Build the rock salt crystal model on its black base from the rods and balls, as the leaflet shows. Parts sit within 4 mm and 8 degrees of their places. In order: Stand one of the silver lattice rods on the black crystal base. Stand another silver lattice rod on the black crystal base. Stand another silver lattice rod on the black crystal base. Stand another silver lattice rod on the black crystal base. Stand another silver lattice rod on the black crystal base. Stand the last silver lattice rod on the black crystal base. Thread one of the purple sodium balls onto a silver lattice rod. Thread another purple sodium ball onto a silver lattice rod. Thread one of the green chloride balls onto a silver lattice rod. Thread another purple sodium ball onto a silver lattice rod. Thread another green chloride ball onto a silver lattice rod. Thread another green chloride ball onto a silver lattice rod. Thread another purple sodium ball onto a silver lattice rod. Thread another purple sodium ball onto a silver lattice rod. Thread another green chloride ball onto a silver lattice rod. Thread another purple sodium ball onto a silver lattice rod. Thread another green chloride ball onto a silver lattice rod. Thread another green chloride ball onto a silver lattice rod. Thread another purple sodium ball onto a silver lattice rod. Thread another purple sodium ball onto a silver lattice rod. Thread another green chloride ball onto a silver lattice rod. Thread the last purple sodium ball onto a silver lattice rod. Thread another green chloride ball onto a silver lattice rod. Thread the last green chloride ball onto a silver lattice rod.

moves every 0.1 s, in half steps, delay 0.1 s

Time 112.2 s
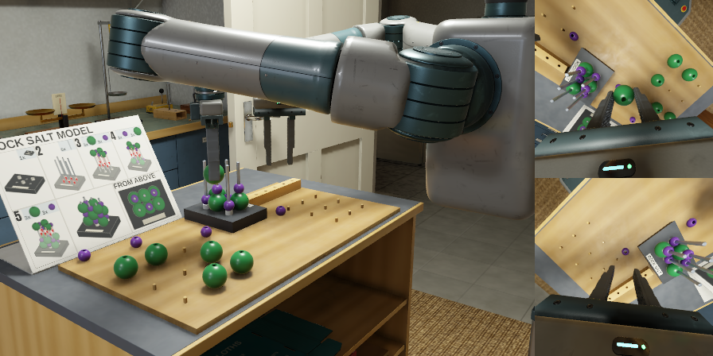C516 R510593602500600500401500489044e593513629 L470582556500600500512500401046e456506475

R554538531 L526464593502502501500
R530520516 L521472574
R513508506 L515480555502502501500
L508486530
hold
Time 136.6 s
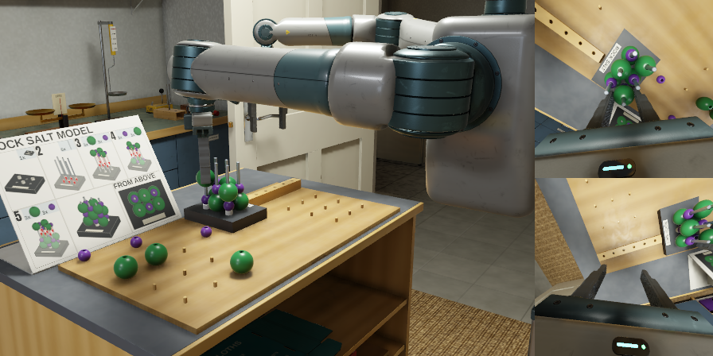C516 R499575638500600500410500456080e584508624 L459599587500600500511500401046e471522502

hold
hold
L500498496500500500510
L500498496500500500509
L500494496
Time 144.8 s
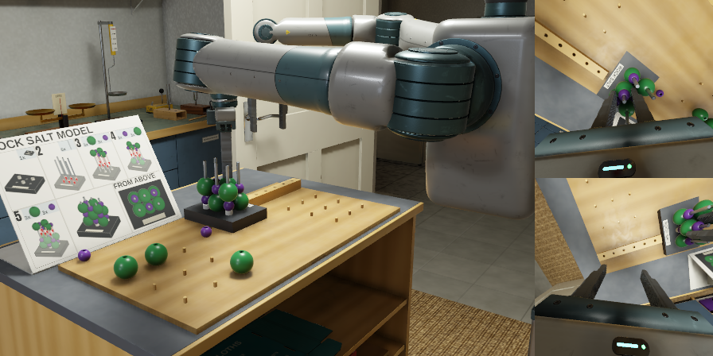C516 R499575638500600500410500456080e584508624 L473593589500600500510500401035e472516503

L496418480500492500500
L486412454500488500500
L477424426500484500500
L468460402501482498500
L463498393501482498509
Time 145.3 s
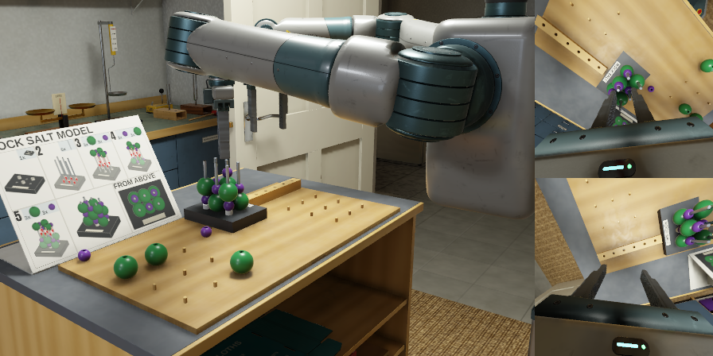C516 R499575638500600500410500456080e584508624 L470578581500600500518500402035e466506493

L466542401500482500500
L473578415498480499500
L481602432498480499500
L484614444498480499500
L488614455500482500500
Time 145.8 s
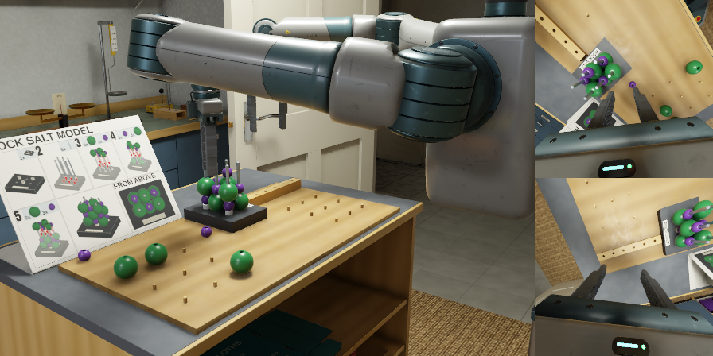C516 R499574638500600500410500456080e584509624 L464590563500600500531500405044e456513478

L491608463500482500500e488560483
L493584473500486500500e493544490
L497558483500490500500
L498532490
hold
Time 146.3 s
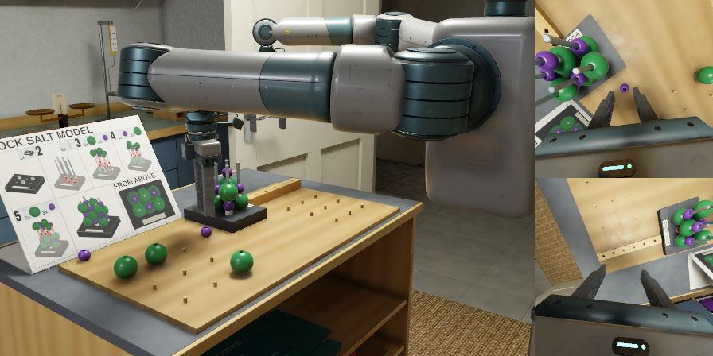C516 R499574638500600500410500456080e584508624 L462609557500600500541500409044e454521474

hold
hold
hold
L502508496
L503520497
L501540498
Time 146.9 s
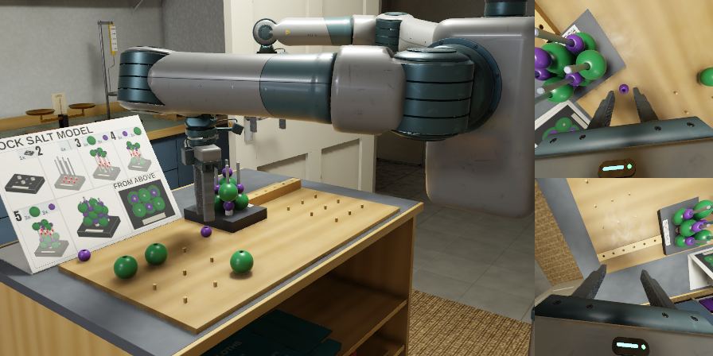C516 R499574638500600500410500456080e584508624 L462611557500600500542500409044e454522474

L501552498
L501552498
L501540498
L501524498
L501508498500500500479
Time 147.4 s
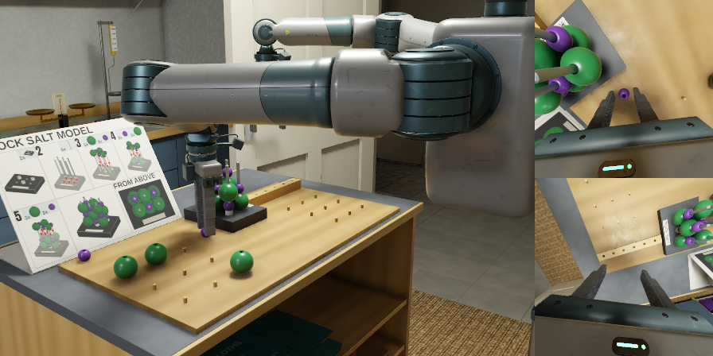C516 R499575638500600500410500456080e584508624 L462620557500600500542500409044e455528475

hold
hold
L503496499
hold
L501496498502500501496
L502496496
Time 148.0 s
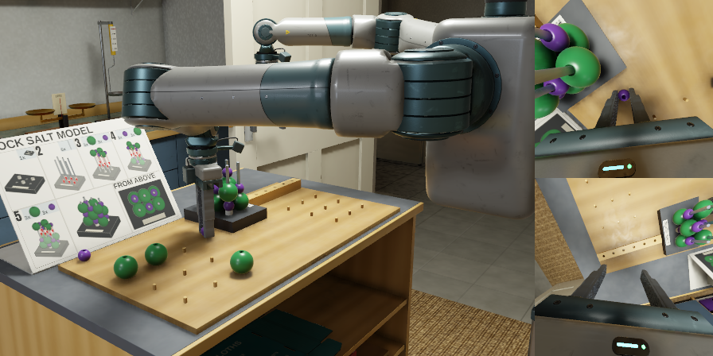C516 R499575638500600500410500456080e584508624 L462621557500600500542500409025e455528476

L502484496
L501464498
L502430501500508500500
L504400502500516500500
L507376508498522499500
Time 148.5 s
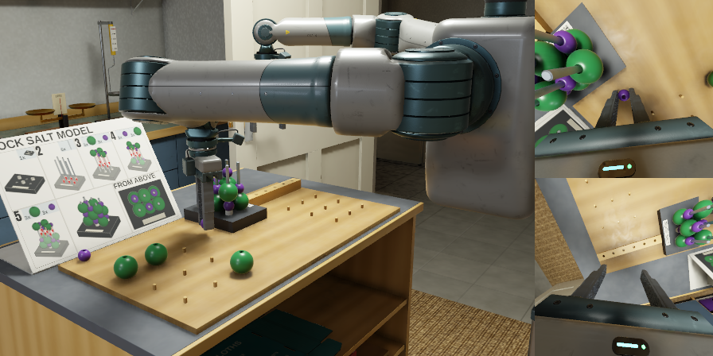C516 R499575638500600500410500456080e584508624 L462612557500600500538501408025e454523474

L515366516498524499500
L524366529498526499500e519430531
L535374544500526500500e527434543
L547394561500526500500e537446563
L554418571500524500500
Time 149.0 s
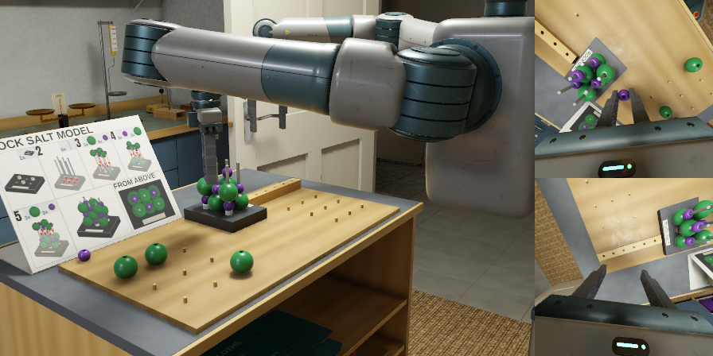C516 R499574638500600500410500456080e584508624 L467585564500600500521500402026e458508480

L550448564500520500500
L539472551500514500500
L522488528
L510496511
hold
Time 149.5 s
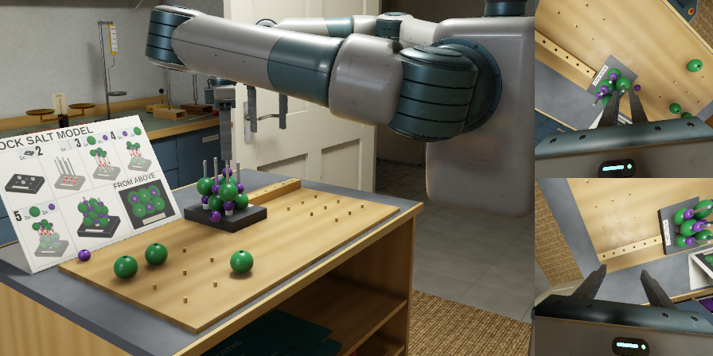C516 R499575638500600500410500456080e584508624 L474579574500600499511499401022e464505489

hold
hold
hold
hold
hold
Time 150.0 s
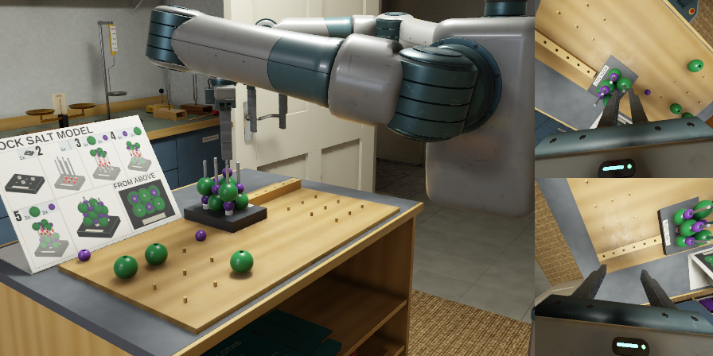C516 R499575638500600500410500456080e584508624 L474579575500600500511500401022e464506490

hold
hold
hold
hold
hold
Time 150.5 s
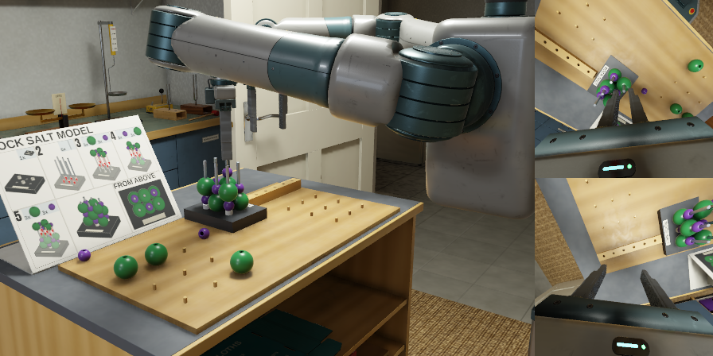C516 R499575638500600500410500456080e584508624 L474579575500600500511500401022e464506490

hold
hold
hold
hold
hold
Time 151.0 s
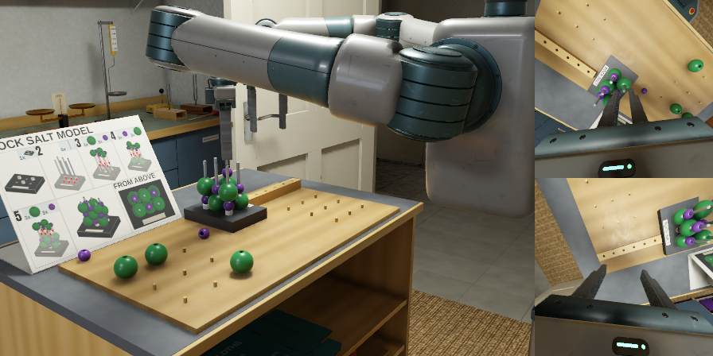C516 R499575638500600500410500456080e584508624 L474579575500600500511500401022e464506490

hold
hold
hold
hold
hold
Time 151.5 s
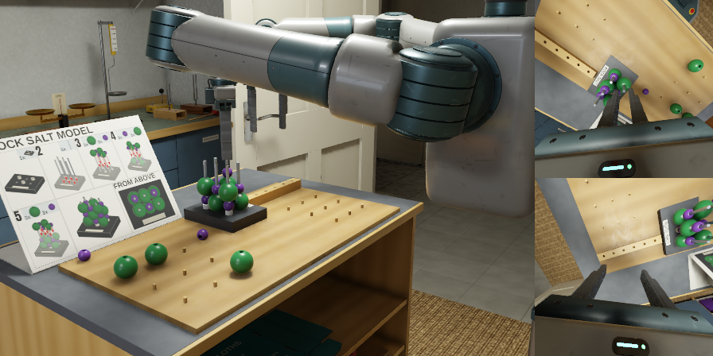C516 R499575638500600500410500456080e584508624 L474579575500600500511500401022e464506490

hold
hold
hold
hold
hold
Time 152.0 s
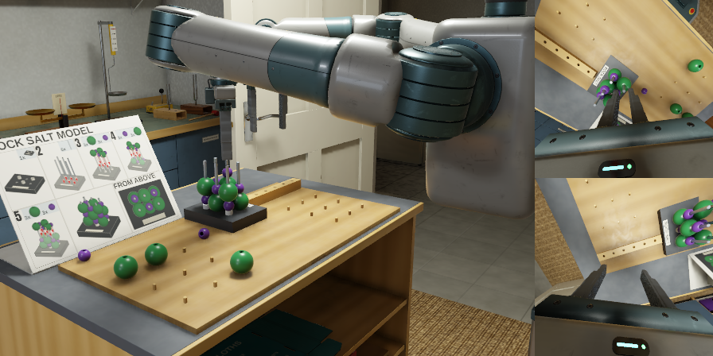C516 R499575638500600500410500456080e584508624 L474579575500600500511500401022e464506490

hold
L501498494500498500523
L494500484500490500500
L485502471500480500500
L475512458502468501500
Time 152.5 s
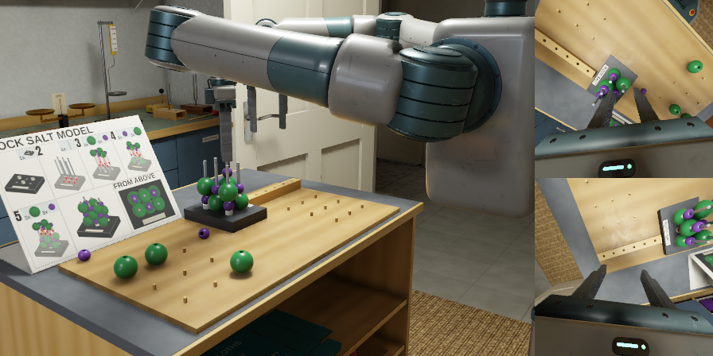C516 R499575638500600500410500456080e584508624 L473579573500600500516500401045e463505488

L470520449502458501500
L470532445500454500500
L471540447500452500500
L474548451500450500500
L475552453500450500500
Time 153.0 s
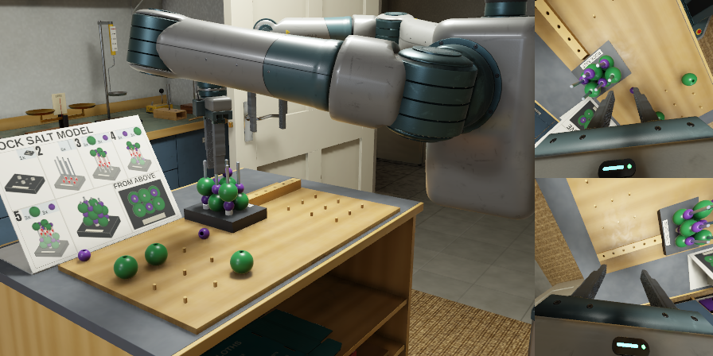C516 R499574638500600500410500456080e584508624 L467586563500600500547500411045e457508478

L478554457500450500500
L479556460501450498500
L480558462500450500500
L481560465500450500500
L484562467500452500500
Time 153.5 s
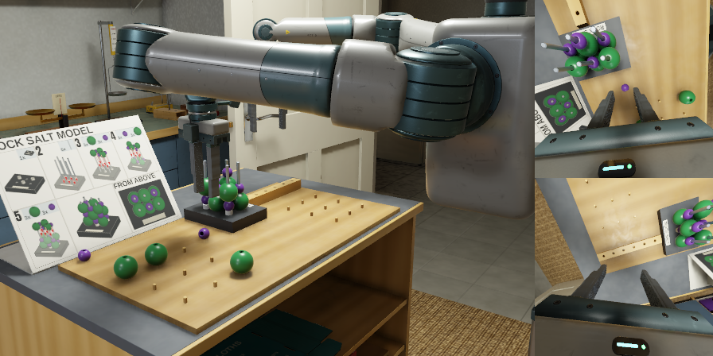C516 R499574638500600500410500456080e584508624 L462598555500600500575500434045e454514471

L483560470500452500500e492528483
L486554472500458500500
L490544478500464500500
L494528484500478500500
hold
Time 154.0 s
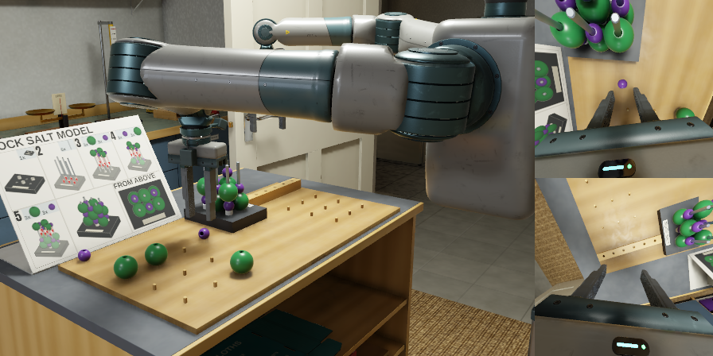C516 R499575638500600500410500456080e584509624 L459609550500600500591500458045e452519468

hold
L501500498
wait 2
L504504502513498495500
L505508504527498488500
L506512507538496484500
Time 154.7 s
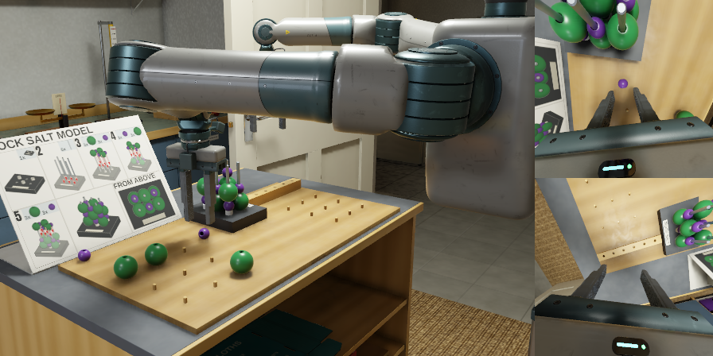C516 R499575638500600500410500456080e584509624 L459610550501600503592500460045e451521464

L506512507543496482500
L505512509546496481500
L507510510549496480500
L506510511549498480500
L505510509546498481500
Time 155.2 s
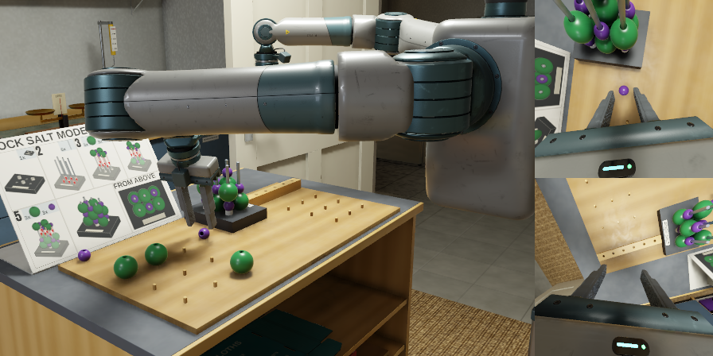C516 R499574638500600500410500456080e584509624 L460613552514593534593500462045e447531445

L505512509540498485500
L504518506532496488500
L505526504521498492500
L504532502
L502524501
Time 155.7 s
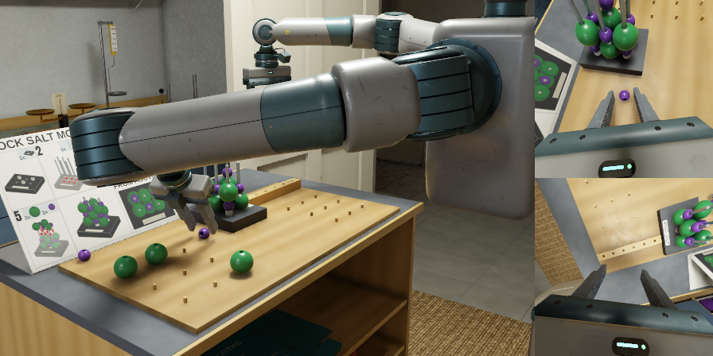C516 R499574637500600500410500456080e584509624 L461617554521581555593500464045e448542434

L502512501
hold
hold
hold
L501498498500500500478
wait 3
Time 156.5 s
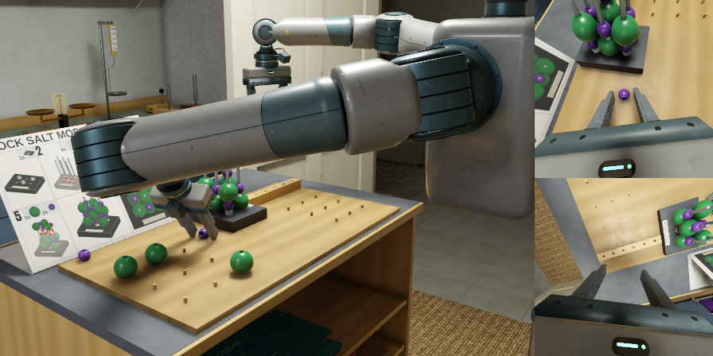C516 R499574638500600500410500456080e584509624 L461620554522580556593500464045e448543434

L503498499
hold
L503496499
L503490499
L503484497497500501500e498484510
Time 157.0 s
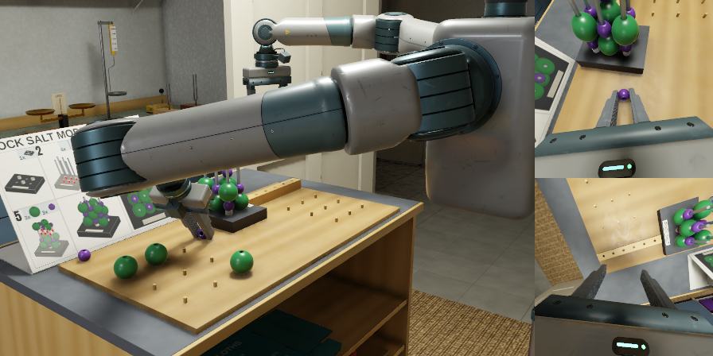C516 R499574638500600500410500456080e584509624 L461620554522580556593500464025e448543434

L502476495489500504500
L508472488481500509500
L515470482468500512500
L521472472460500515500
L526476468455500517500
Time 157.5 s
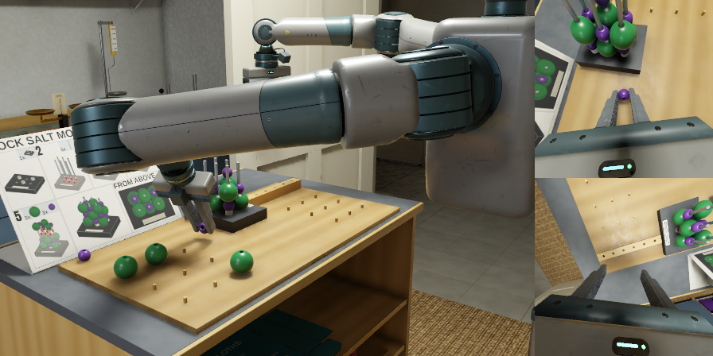C516 R499574637500600500410500456080e584508624 L463615552517589543593500464025e447534440

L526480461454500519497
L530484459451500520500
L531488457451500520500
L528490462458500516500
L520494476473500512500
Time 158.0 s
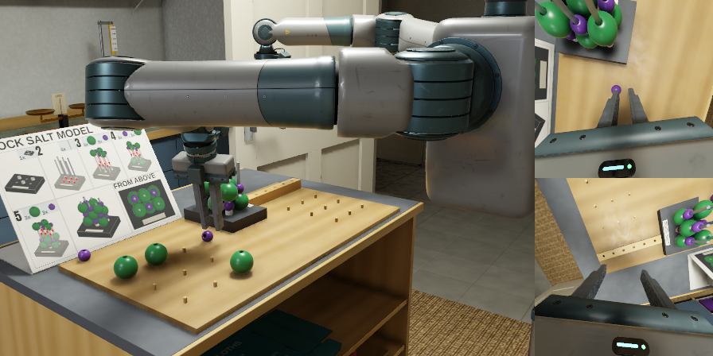C516 R499574638500600500410500456080e584508624 L468612544505599512593500464022e449522455

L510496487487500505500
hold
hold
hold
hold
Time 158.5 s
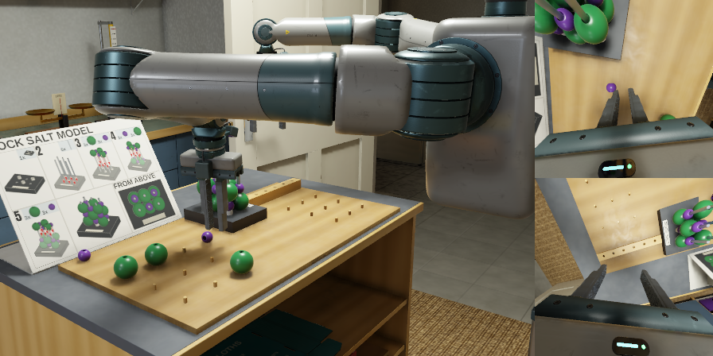C516 R499574638500600500410500456080e584508624 L469612542502600506593500464022e449521458

hold
L497500503511502496522
L492502507521506492500
L489502510530508487500
L488502512535510485500
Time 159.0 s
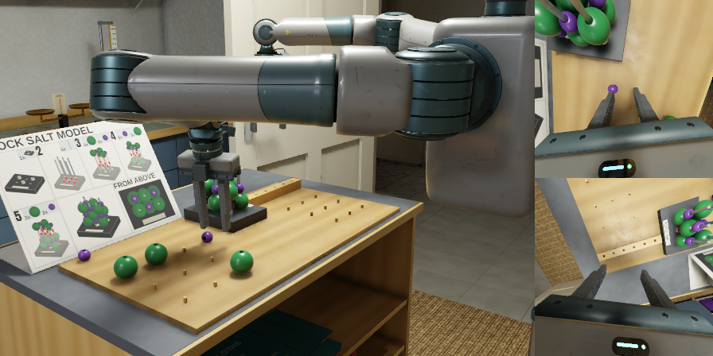C516 R499575638500600500410500456080e584508624 L468612544506599515592500462044e448523453

L487502514539510482500
L484502515539510482500
L484500515540512481500
L484500515539512482500
L487500514537510482500
